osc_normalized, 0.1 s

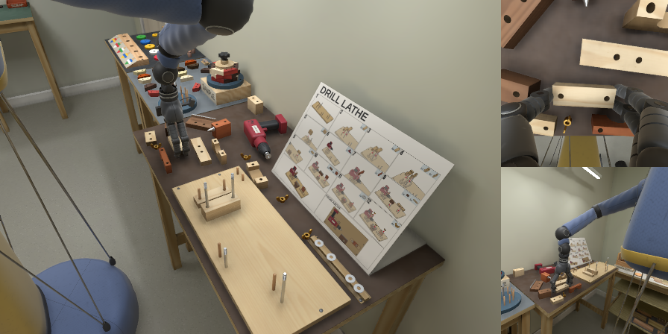R 571 -79 27, 0 0 -100, -12 -99 0, 100, tips 0 -63 177, 15 60 178, -15 60 178. Base. Camera 244 -1098 749, 42 66 -63, 85 -53 0

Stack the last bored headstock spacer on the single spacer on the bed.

[-0.002, -0.014, 0.103, 0.007, -0.001, -0.014, -0.12, 0.000, -0.008, 0.000, 0.000, 0.000, 0.000, 0.000, 0.010, 0.001, 0.000, 0.000, 0.000]
